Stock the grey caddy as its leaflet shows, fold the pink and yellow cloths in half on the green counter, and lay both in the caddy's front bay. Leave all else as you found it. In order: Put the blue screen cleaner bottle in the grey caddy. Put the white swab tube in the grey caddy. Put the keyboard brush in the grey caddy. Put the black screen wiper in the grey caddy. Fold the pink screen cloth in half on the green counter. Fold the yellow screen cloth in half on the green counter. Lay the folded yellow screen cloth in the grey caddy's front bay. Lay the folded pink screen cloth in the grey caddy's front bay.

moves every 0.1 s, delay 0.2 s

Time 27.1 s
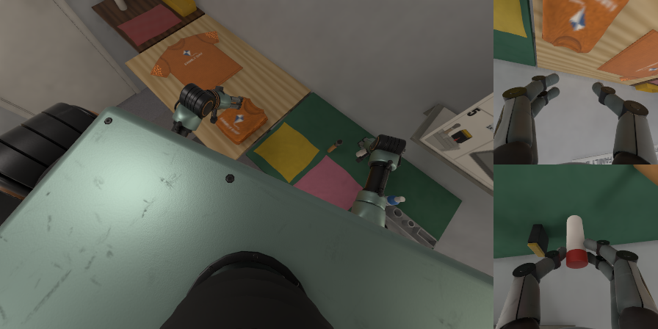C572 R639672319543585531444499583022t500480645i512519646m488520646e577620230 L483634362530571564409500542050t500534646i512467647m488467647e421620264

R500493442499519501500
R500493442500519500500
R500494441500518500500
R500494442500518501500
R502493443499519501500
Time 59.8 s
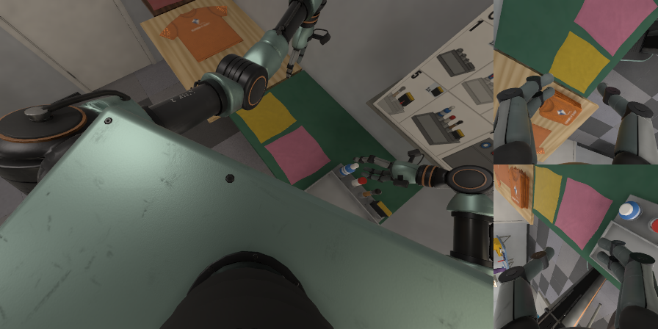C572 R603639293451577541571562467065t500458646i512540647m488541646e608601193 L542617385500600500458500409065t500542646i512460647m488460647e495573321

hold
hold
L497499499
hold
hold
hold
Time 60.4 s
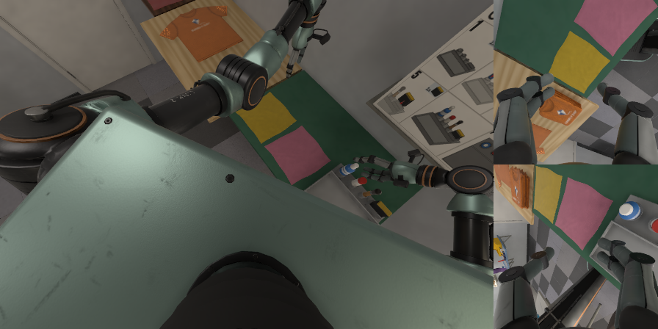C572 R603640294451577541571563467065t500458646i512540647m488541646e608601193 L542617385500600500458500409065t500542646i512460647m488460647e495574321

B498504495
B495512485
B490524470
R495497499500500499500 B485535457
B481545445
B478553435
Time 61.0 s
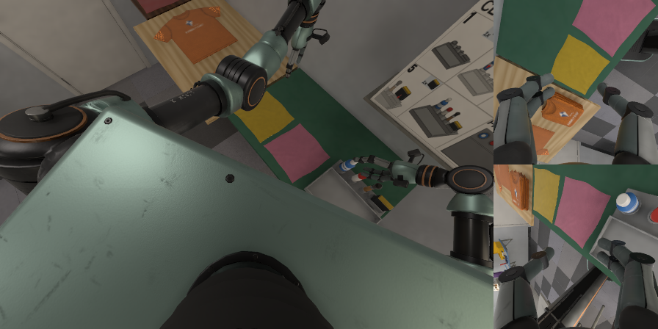C572 R602640293451577541571563467065t500458646i512540647m488541646e606601193 L540617385500600500458500409065t500542646i512460647m488460647e493574321

B477560426
L498499500 B476563423
B476564422
B476564422
B477560426
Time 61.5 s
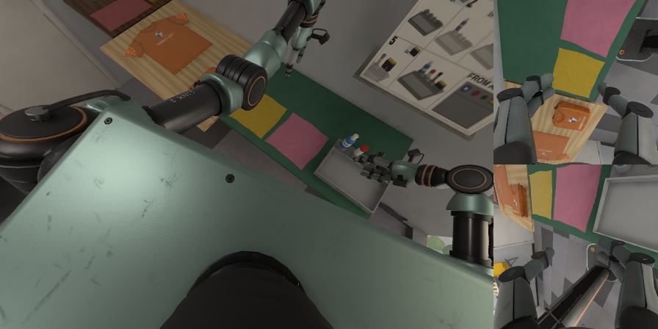C572 R603639294452577541571562467065t500458646i512540647m488541646e613601198 L541616385500600500458501409065t500542646i512460647m488460647e496574322

B479553434
B481547441
B485536455
B489525468
B494514482
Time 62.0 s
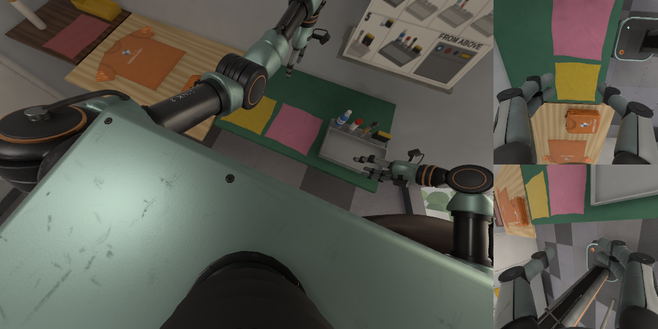C572 R604639294452577541571562467065t500458646i512540647m488541646e610601194 L542616385501600500458501409065t500542646i512460647m488460647e497573322

hold
hold
hold
hold
hold
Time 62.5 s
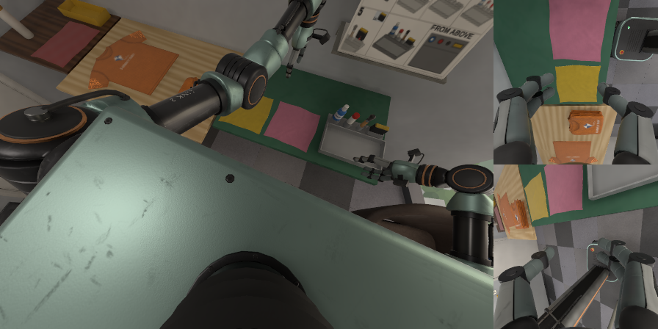C572 R604640294452577541571562467065t500458646i512540647m488541646e608601194 L542617385500600500458500409065t500542646i512460647m488460647e495573322

hold
hold
hold
hold
hold
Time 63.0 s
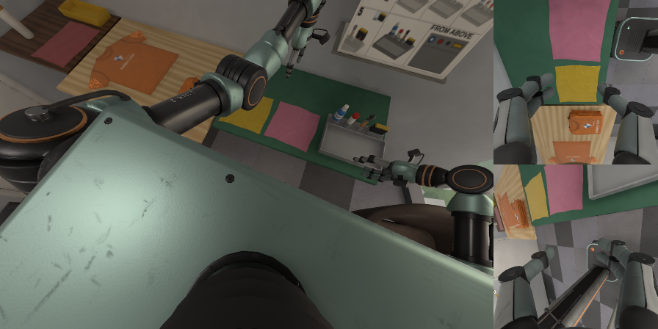C572 R604639294452577541571562467065t500458646i512540647m488541646e609601193 L542617385500600500458500409065t500542646i512460647m488460647e495574322

L498499499
R498501499 L497501499
R498505499e499508502 L497506499e500504501
R498511499e500514502 L498511499e500510501
R499515499e500519502 L498516499e500515501
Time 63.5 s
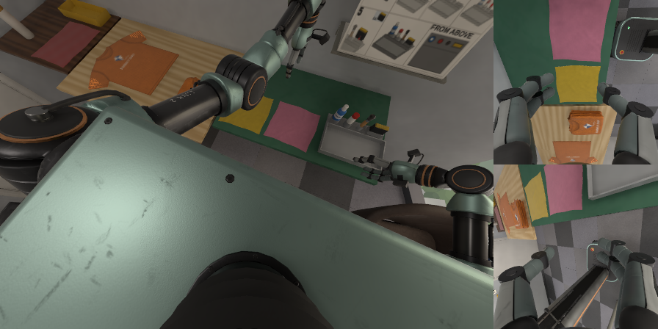C572 R603640294452577541571562467065t500458646i512540647m488541646e608601194 L542617385500600500458501409065t500542646i512460647m488460647e495574322

R499519500e499521502 L499519499e500517501
R499524500e497525503 L499524499e500520501
R498526499e496526503 L498526499e500521501
R498523499e498524502 L498523499e500520501
R499520499e499523502 L498520499e500519501
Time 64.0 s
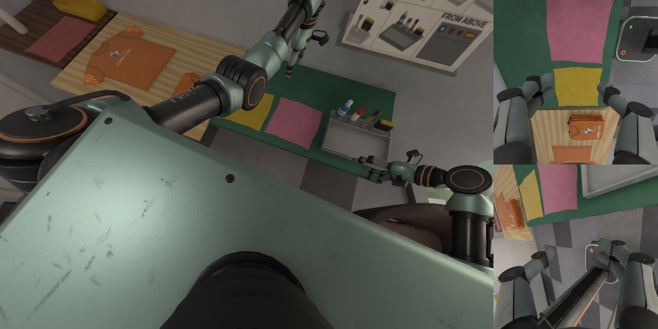C572 R603641294451577541571562467065t500458646i512540647m488541646e607602194 L542618385500600500458500409065t500542646i512460647m488460647e495574321

R499519499e500523502 L498519499e500519501
R499521499e499524502 L498521499e500520501
R499521499e499524502 L498521499e500520501
R499520499e500523502 L498520499e500519501
R499521499e499524502 L498521499e500520501
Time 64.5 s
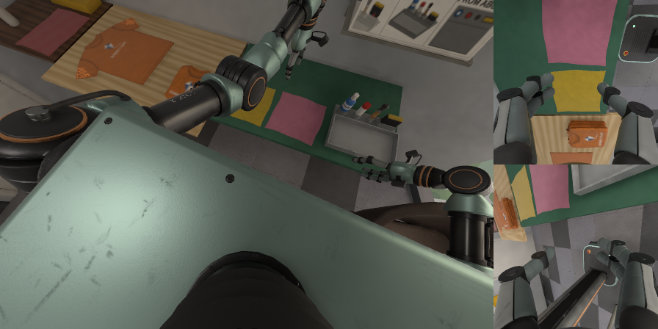C572 R603641294452577541571562467065t500458646i512540647m488541646e607602194 L542618385500600500458500409065t500542646i512460647m488460647e495574321

R499520500e499523502 L498520499e500519501
R498519500e499522503 L498519499e500518501
R498518499e500522502 L498519499e500518501
R499520499e500522502 L498520499e500519501
R499520499e500523502 L499520499e500519501
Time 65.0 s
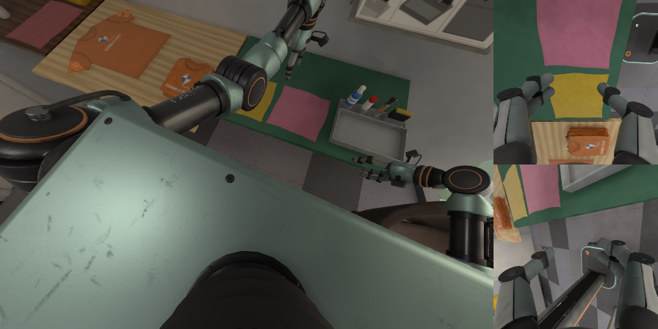C572 R603641294452577541571562467065t500458646i512540647m488541646e607602194 L541618385500600500458500409065t500542646i512460647m488460647e495574321

R499521500e499524502 L499521499e500520501
R499521500e499524502 L499521499e500520501
R499520499e499523502 L498521499e500520501
R499520499e500522502 L498520499e500519501
R499520499e499523502 L498521499e500519501
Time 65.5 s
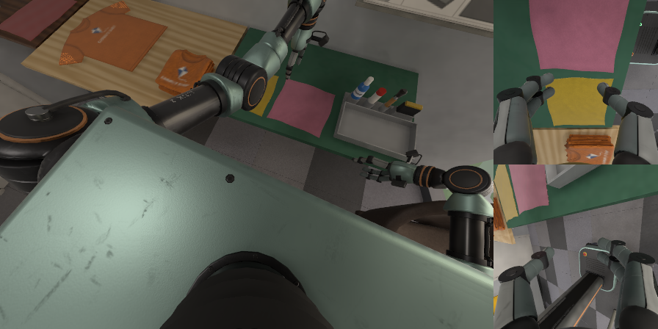C572 R603641294452577541571562467065t500458646i512540647m488541646e607602194 L542618385500600500458500409065t500542646i512460647m488460647e495574321

R499521499e499523502 L498521499e500519501
R499520499e499523502 L498521499e500519501
R499519500e499522502 L499519499e500518501
R498518500e500522502 L499518499e500518501
R498517499e501522501 L499517499e500518502
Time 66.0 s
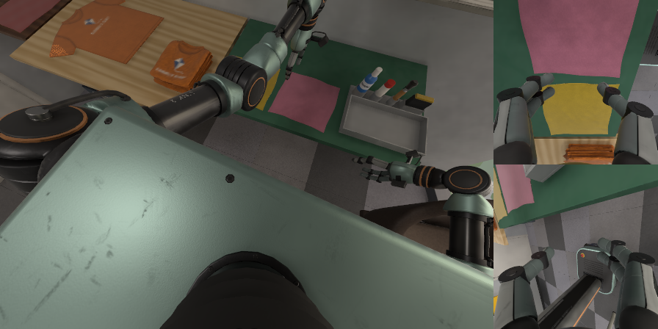C572 R604641294452577541571562467065t500458646i512540647m488541646e607602194 L541619385500600500458500409065t500542646i512460647m488460647e495574321

R499514499e503520501 L498514499e500518502
R499509499e502514501 L498509499e500512502
R499505500e500508502 L499505499e500505501
hold
L498500499
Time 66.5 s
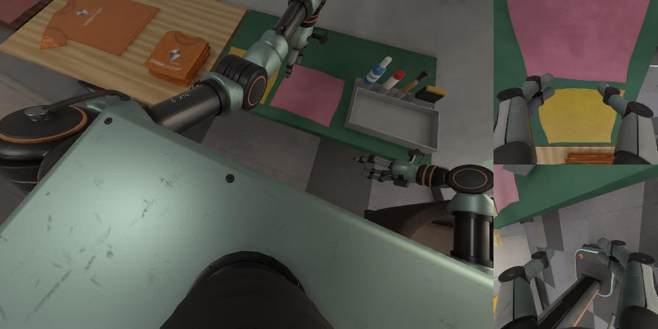C572 R603639294452577541571562467065t500458646i512540647m488541646e608601193 L542616385500600500458500409065t500542646i512460647m488460647e495574322

R499499499
hold
hold
R501492501501500499500
R504480504501499498500 L498500501
R508466509502498496500
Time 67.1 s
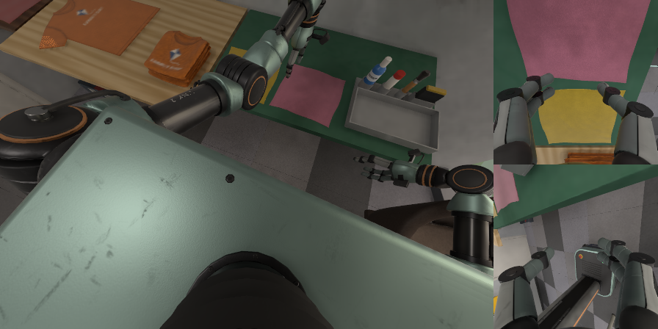C572 R604639294452577541571562467065t500458646i512540647m488541646e609600194 L542617385500600500458500409065t500542646i512460647m488460647e495574322

R512454512503498494500
R514449515504498493500
R517447518504497492500
R520452525505495489500
R524459534505492486500
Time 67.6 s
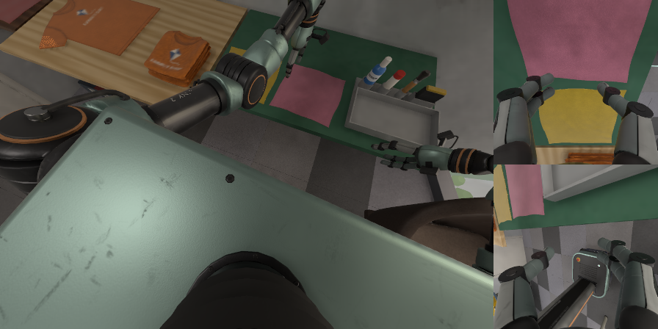C572 R611617301458580544578556473065t500458646i512540647m488541646e617594201 L541617386500600500458500409065t500542646i512460647m488460647e495573322

R523473544505488484500
R517487552504484483500
R507501556502481482500
R496510556500477483500
R484517555498474483500
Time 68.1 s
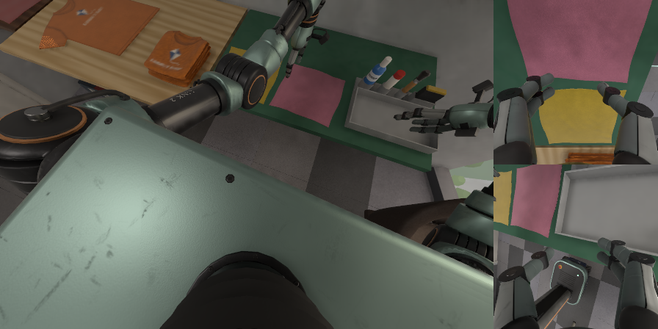C572 R621606323470586542594534497065t500458646i512541647m488541646e609598238 L541617386500600500458500409065t500542646i512460647m488460647e495573322

R476520552497472484500
R469519548496470485500
R463517546495468485500
R458513541494466484500 L499499499
R455509536494464483500
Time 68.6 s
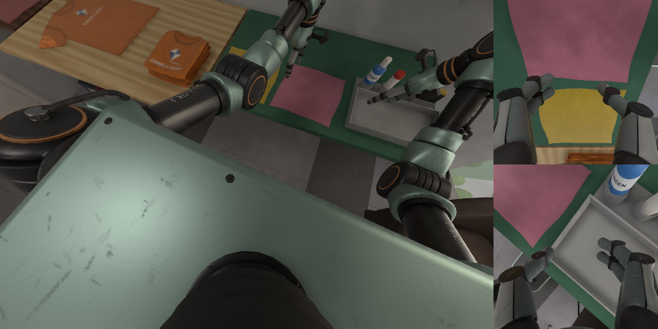C572 R609615349477594523589511544065t500458646i512541647m488541646e589590270 L541617385500600500458500409065t500542646i512460647m488460647e495573321

R455504530493464484500
R459500523493467485500
R467497516494473487500
R476496509496481490500
R487497504498489494500
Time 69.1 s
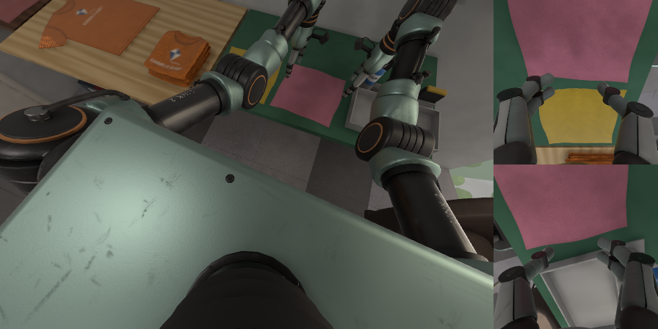C572 R590617363495600502551501586065t500458646i512541647m488541646e571574286 L542617385500600500458500409065t500542646i512460647m488460647e495573321

R495498500499495498500
hold
hold
hold
hold
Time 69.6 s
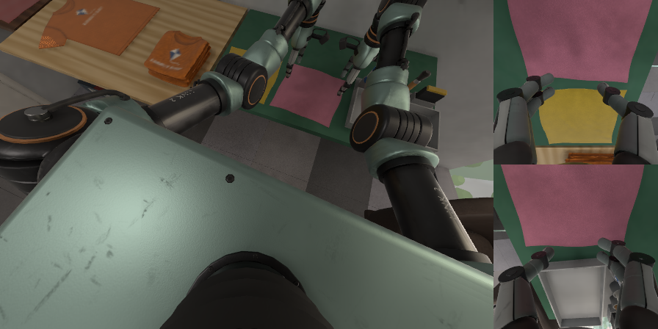C572 R586616365500600500542500591065t500458646i512541647m488541646e568571288 L542617385500600500458500409065t500542646i512460647m488460647e495573321

hold
R500500498 L500498498
hold
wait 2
R500510497 L499511497
R501523495501500499500 L499523497
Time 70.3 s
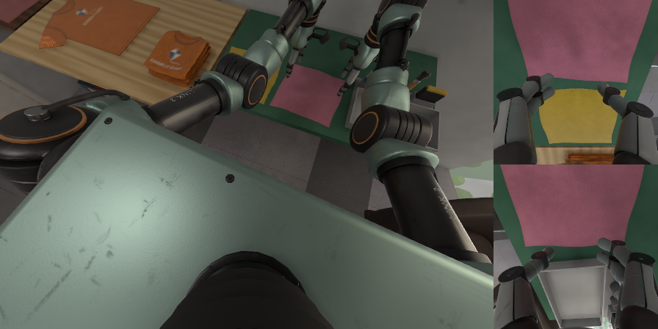C572 R586617365500600500542500591065t500458646i512541647m488541646e568571288 L542617385500600500458500409065t500542646i512460647m488460647e495573321

R502532495 L498533496500499501500
R503532496 L499532497
R502524497 L499525497501500500500
R500517497 L499517498
R499512498 L499512498
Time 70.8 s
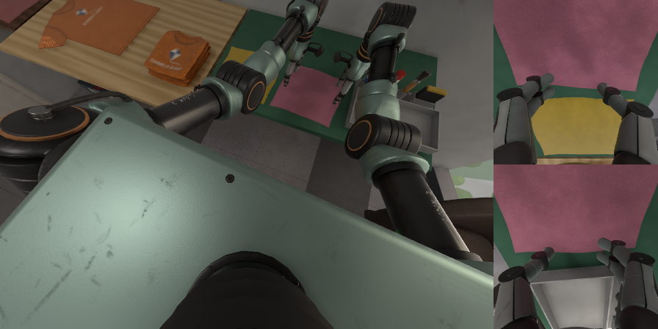C572 R588629363500600500542499591065t500458646i512541647m488541646e568577285 L542630384500600500459500409065t500542646i512460647m488460647e495577320

R499510498 L499509499
R500506498 L499506498
L499501499
Li500499500m500499500
hold
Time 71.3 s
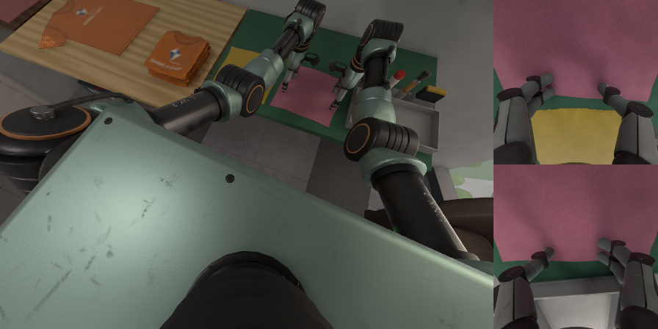C572 R588635363500600501542499591065t500458646i512541647m488541646e568578285 L542635385500600501458501409065t500542646i512460647m488460647e494578319

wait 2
Rt500504500i500496500m500496500 Lt500496500i500504500m500504500
Rt500505500i500495500m500495500 Lt500495500i500505500m500505500
hold
Rt500505500i500495500m500495500 Lt500495500i500505500m500505500
Rt500505500i500495500m500495500 Lt500495500i500505500m500505500
Rt500505500i500495500m500495500 Lt500495500i500505500m500505500
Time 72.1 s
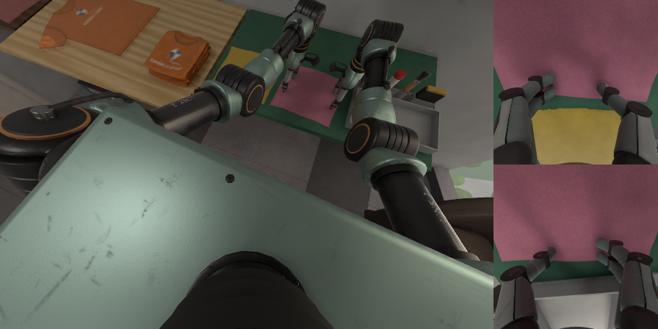C572 R588635363501600501542499591058t500462646i512537647m488538647e568578285 L542635385500600501458501409060t500540646i512463647m488463647e494578320

Rt500505500i500495500m500495500 Lt500495500i500505500m500505500
Rt500505500i500495500m500495500 Lt500495500i500505500m500505500
Rt500506500i500495500m500495500 Lt500495500i500505500m500505500
Rt500506500i500495500m500495500 Lt500494500i500506500m500505500
Rt500506500i500495500m500495500 Li500506500m500505500
